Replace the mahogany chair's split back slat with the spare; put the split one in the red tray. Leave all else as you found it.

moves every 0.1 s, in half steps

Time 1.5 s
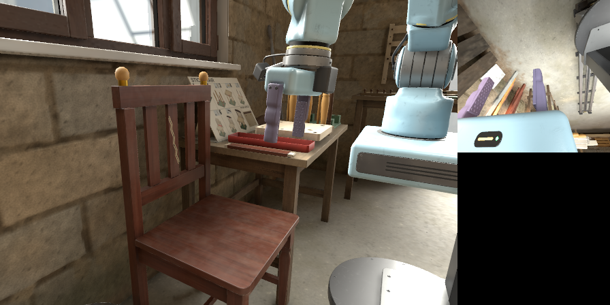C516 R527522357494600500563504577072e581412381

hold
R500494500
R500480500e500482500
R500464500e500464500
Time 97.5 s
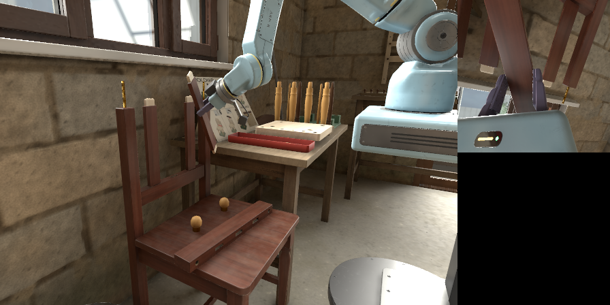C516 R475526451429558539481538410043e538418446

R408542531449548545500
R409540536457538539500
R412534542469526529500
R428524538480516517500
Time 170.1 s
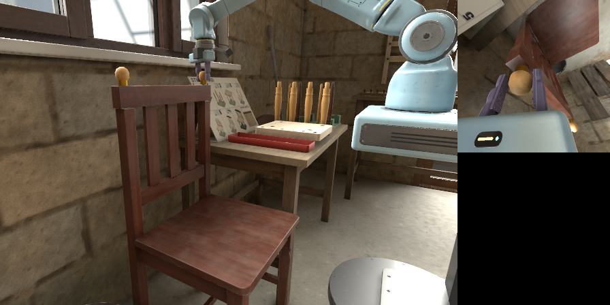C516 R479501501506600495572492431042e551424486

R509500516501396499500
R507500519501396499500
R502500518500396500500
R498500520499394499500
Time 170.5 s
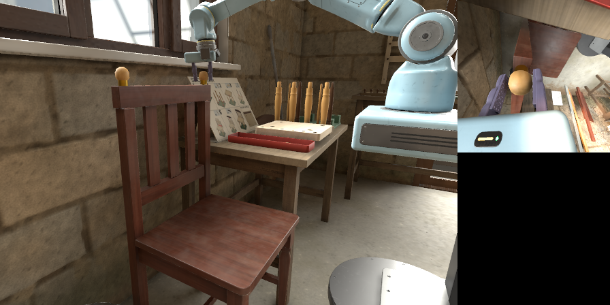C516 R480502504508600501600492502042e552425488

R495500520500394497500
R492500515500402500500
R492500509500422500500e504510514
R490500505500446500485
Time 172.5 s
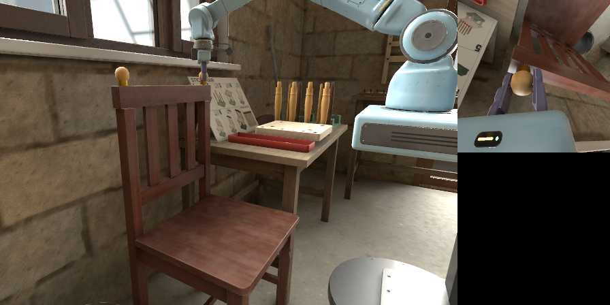C516 R476502500501600492505492400032e549424483

R480500504500604503500
R482500508500604503500
R482500511500604503500
R485498514500604503500e492498485
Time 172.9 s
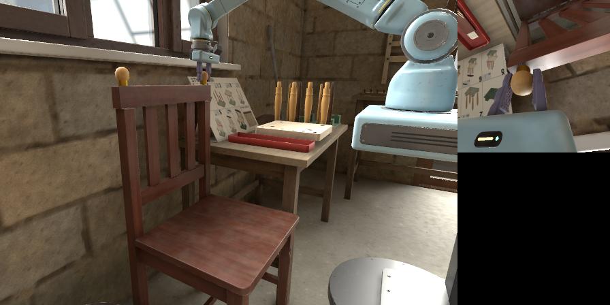C516 R472502501495600494434492426032e547422478

R487498515500604503500
R490498518500606503500
R494498519500608503500
R498498520500608503500
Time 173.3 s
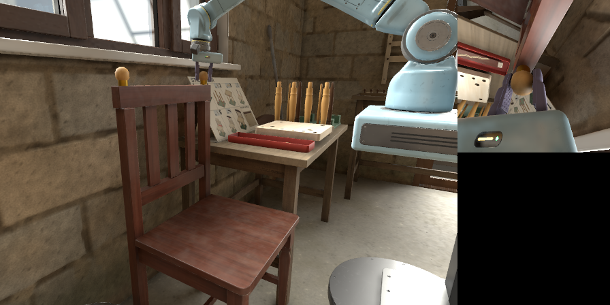C516 R471502504493600499400493495032e544422473

R501498520500610503500
R505498518502612504500
R508498515503610503500
R512498513503610503500
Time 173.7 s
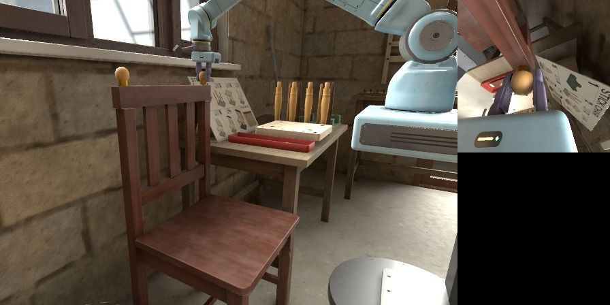C516 R472502507495600504429494570032e541423467

R515498510503614503500
R516498506503614503500
R516498503503612503500
R514498499504598501500
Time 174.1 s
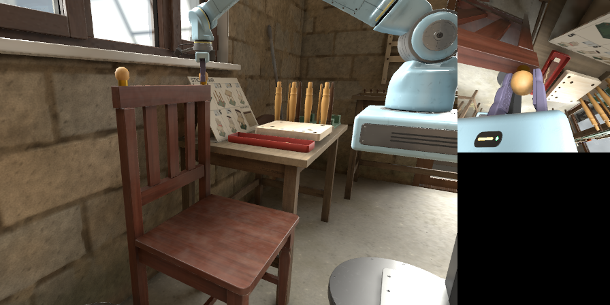C516 R475502509500600507505493600032e537424460

R511498497503578500500e493502481
R507498498503550500500e497500489
hold
R501498499503504500500
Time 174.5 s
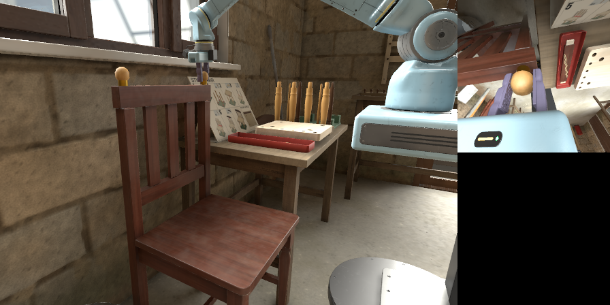C516 R477502508503600506543493590032e536425458

hold
hold
R500498500501500499511
R500498503501496499500
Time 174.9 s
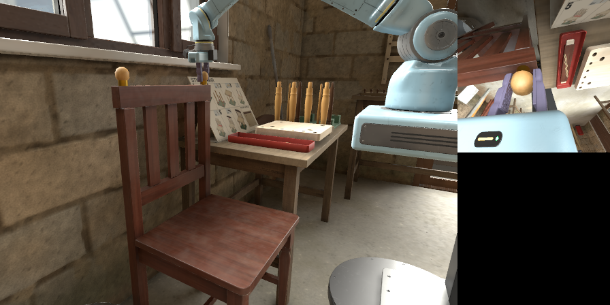C516 R477502509503600507544493590033e536425458

R497498506501476499500
R493500507501452499500
R488500505501422499500
R483500501501400499500
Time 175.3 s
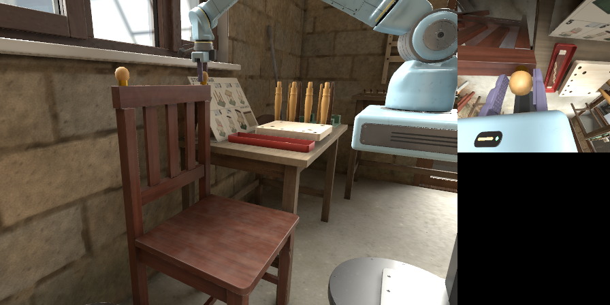C516 R475502510501600508510492599043e537424460

R481500497500390500500
R481500494500388500500
R482500490500388500500
R485500487501390499500
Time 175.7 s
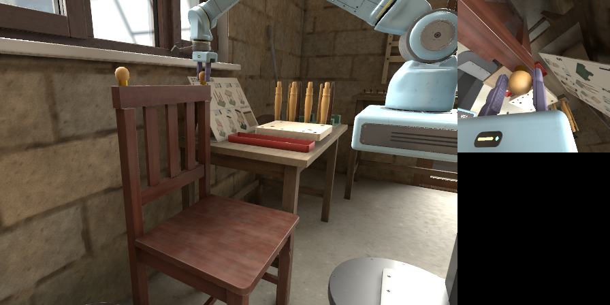C516 R471502508494600506433492574043e540423466

R489500485501392499500
R492500482500390500500
R498500482499392499500
R502500480501390499500
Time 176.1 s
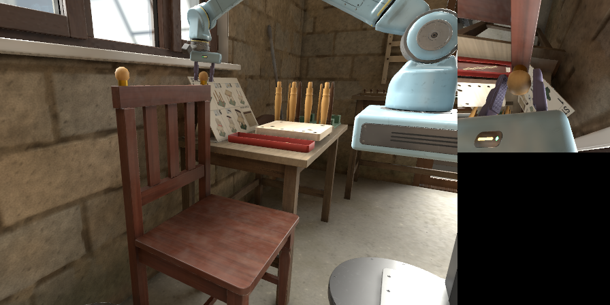C516 R470502504492600500400492502043e543423472

R505502480501390499500
R508500483501390499500e516504530
R510500485499392499500
R515500486499394499500
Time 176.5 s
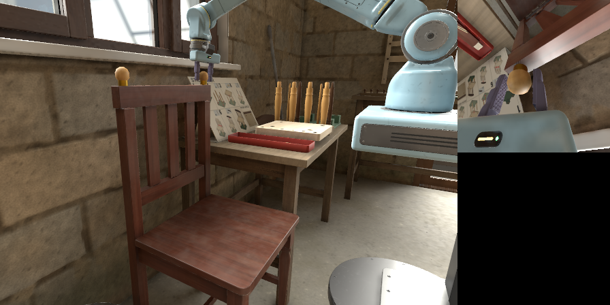C516 R471502501495600494431492428043e546423478

R516502491500396500500
R519502493501394499500
R520500499501396499500
R517500499500396500500
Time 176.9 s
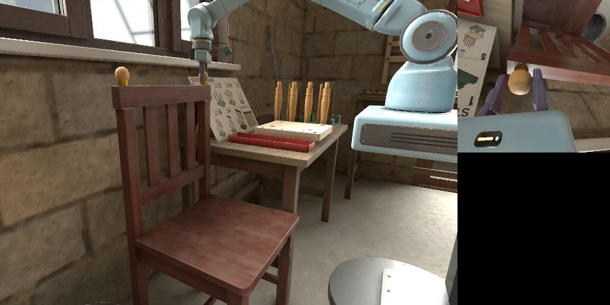C516 R475502499501600492502492400043e549423482

R517502505500396500500
R517502508500396500500
R516500512501396499500
R514500515501396499500
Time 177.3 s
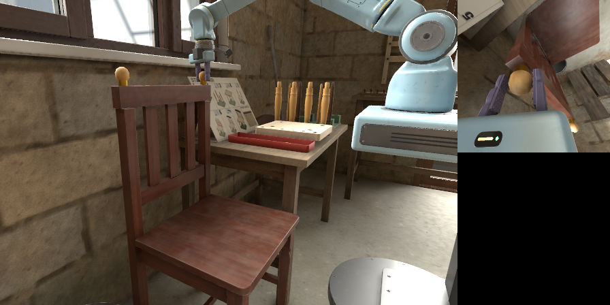C516 R479502501506600495572492431043e551424485

R509500516499396499500
R505500518499394499500e510510519
R502500518500396500500e507510519
R500500518500394500500
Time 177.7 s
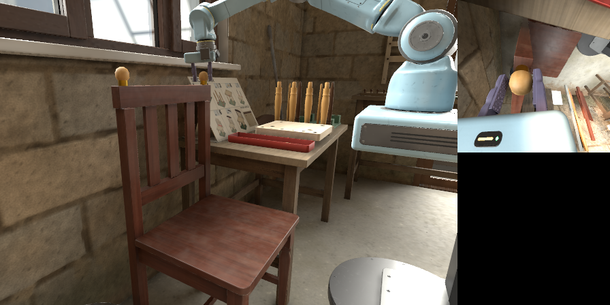C516 R480502504508600500600492502043e552426489

R495500520501394499500
R492500517501402499500
R491500510500420500500
R492500506500446500483
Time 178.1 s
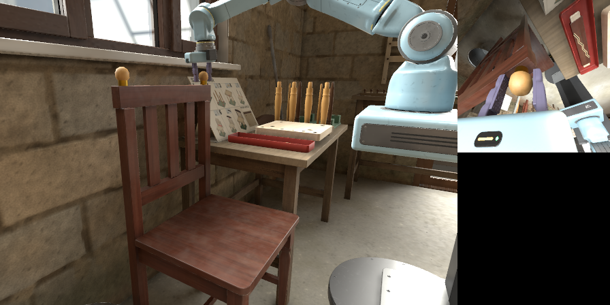C516 R479502508506600506574492567043e553427491

R493500499500474500500
R496500496500502500500
R501500496500530500500
R504500493500558500500
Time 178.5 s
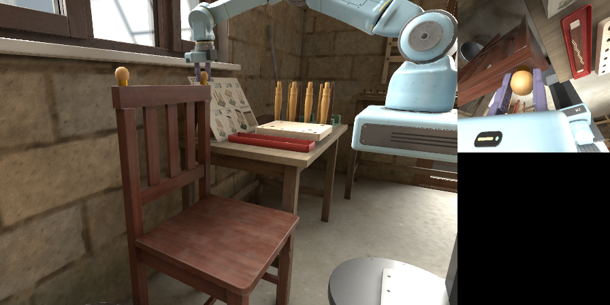C516 R478502507506600506573492568032e552428490

R505500488499584501500e498498496
R505500486499600501500e498496496
R501500484500606500490e495496490
R499500483501606501500
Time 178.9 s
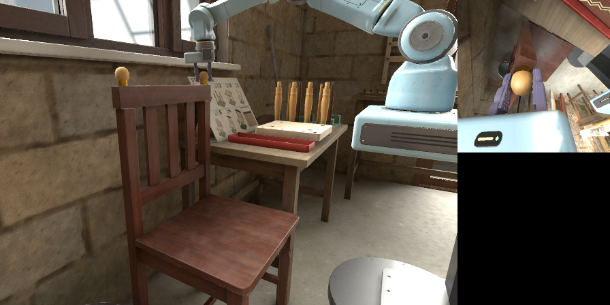C516 R479502505508600500599492506032e551427489

R493500483501606501500
R492500485500606500500
R488500487499606501500
R484500488499606501500
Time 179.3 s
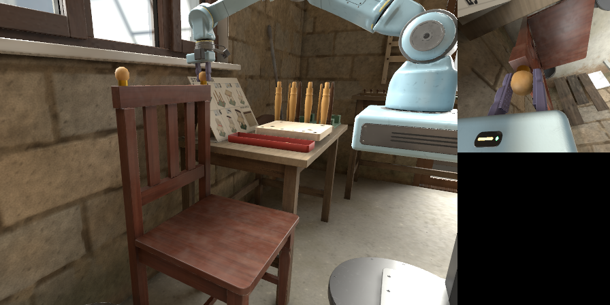C516 R478502502506600495575492434032e550425486

R482500490500606500500
R481500494501606501500
R480500498501604501500
R480500501500604503500e494498489
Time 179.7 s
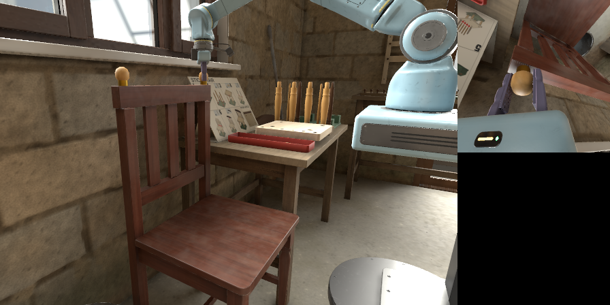C516 R476502500501600492506492401032e549424483

R480500504500606503500
R479500508499604501500
R482500511499604501500
R485500514500604503500
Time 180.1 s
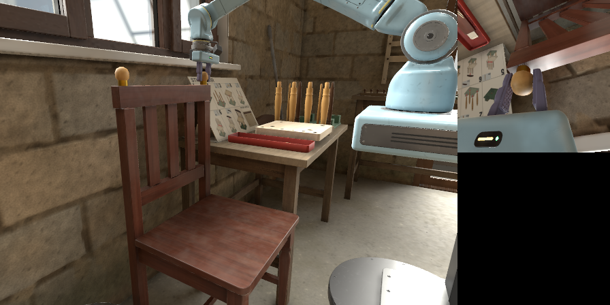C516 R472502501496600494434492426032e547423479

R487500515500604503500
R490498518500608503500
R493498520500610503500
R495498520500610503500
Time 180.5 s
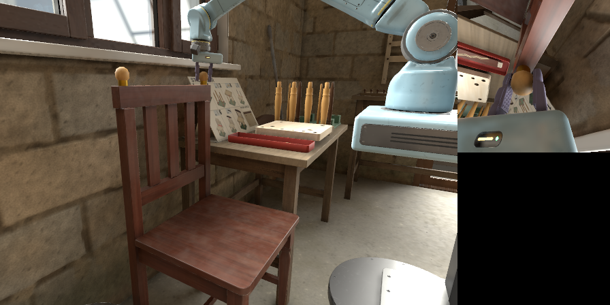C516 R471502504493600499400493495032e544422473

R501498520500610503500
R504498520502610504500
R507498517502610504500e490498475
R509498514502612504500e490498475
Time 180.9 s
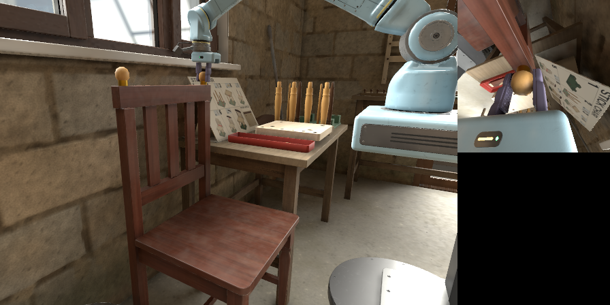C516 R472502507495600504428494569032e541423467

R513498512503614503500
R515498508503612503500
R516498503503612503500
R514498499504600501500
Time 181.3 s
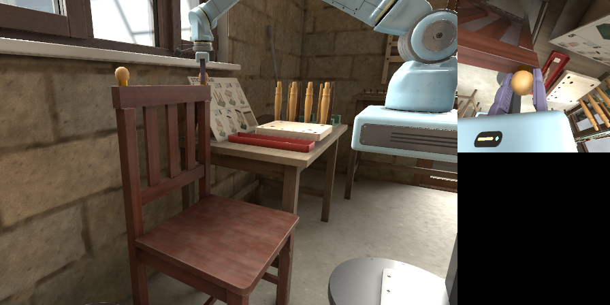C516 R475502509500600506504494600032e538424461

R513498498504580501500
R508498497504554501500
R503498497503528500500
hold
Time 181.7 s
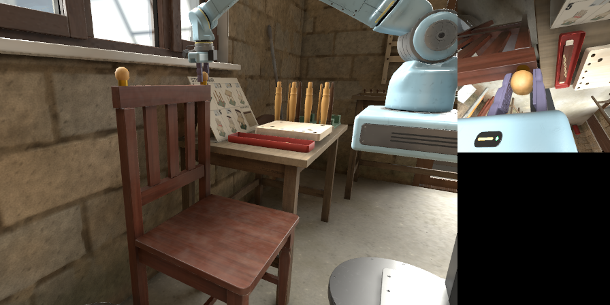C516 R477502508504600506542493590032e536425458

hold
R499498501501502501514
R502496504501502501522
R502490504503500500500
